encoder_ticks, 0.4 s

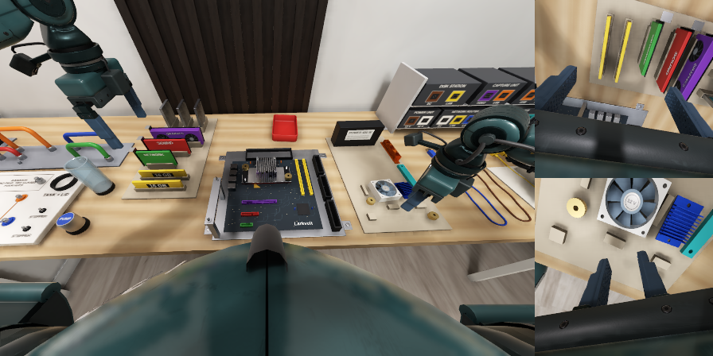R joints 87 84 -91 124 -92 87 -2, 346 -357 54, 0 0 -100, 67 -74 0, 34. L joints 108 59 -92 96 101 -102 -50, 460 318 192, 0 0 -100, 100 3 0, 110. Torso joints 285. Base. Head 0 50. Camera 106 0 428, 64 0 -77, 0 -100 0
3042,3001,1014,3456,998,3039,2027,34,3275,2718,1001,3143,3196,887,1477,110,285,0,0,2048,2047,2616

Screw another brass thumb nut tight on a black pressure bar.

3020,3108,1021,3422,995,3021,1785,34,3275,2718,1001,3143,3196,887,1477,110,285,0,0,2048,2047,2616
